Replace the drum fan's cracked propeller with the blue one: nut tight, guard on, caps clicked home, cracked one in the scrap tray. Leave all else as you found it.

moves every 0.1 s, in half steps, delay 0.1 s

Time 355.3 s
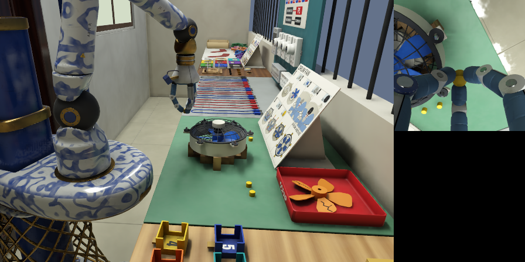C522 R493571483500600502459499591011t500487646i512507646m489506646e433473437

R506524463
R503536483497500500500
R500526497
R500508500
hold
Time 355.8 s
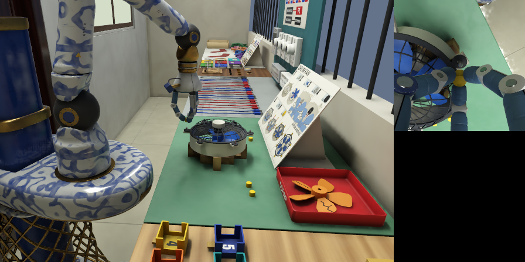C522 R494577476500600500459500591011t500487646i512507646m489506646e435473437

Rm513494493
hold
hold
R499502499
R499506499
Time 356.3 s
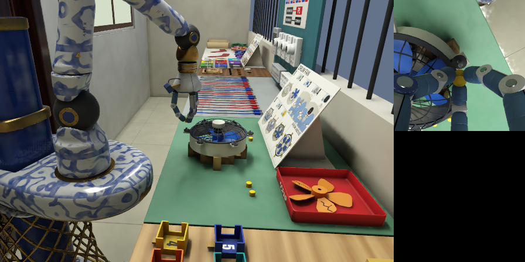C522 R494577476500600500459500591011t500487646i512507646m489506646e435473437

R499510499
R499512499
R497512497
R497510497
R499510499
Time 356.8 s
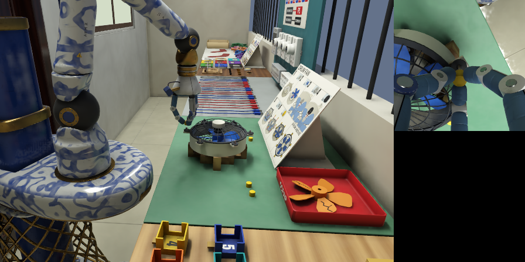C522 R493580476500600500459500591011t500487646i512507646m489506646e436474437

R500512500
R500512500
R500510500
R500510500
R500512500
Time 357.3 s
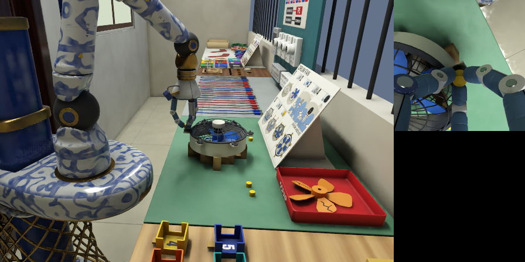C522 R493583476500600500459500591011t500487646i512507646m489506646e438474437

R500512500
R500512500
R500514500
R500512500
hold
